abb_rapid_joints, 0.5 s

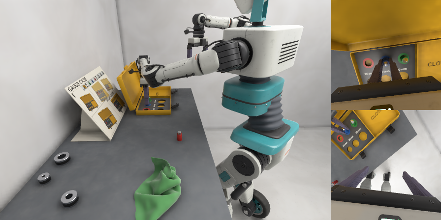R joints 106 24 -88 96 -74 97 -107, 435 -70 245, 0 0 -100, 0 -100 0, 128. L joints 69 23 -63 58 63 -94 77, 597 215 39, 0 0 -100, 74 -67 0, 24. Torso joints 337. Base. Camera -311 823 497, 69 -58 -43, -65 -76 -3
T_ROB_R: MoveAbsJ [106.1,24.0,-88.1,95.9,-74.4,96.8,-106.9], vmax, fine, tool0;
T_ROB_R: g_MoveTo 128.0;
T_ROB_L: MoveAbsJ [68.7,22.8,-62.5,57.5,63.5,-94.4,76.9], vmax, fine, tool0;
T_ROB_L: g_MoveTo 24.1;
Set_torso [336.8];
Set_base [0.0,0.0,0.0];

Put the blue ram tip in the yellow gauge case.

T_ROB_L: MoveAbsJ [68.3,22.7,-62.6,57.2,63.2,-93.8,76.8], vmax, fine, tool0;
T_ROB_L: g_MoveTo 36.1;
Set_base [-0.2,-0.1,0.0];
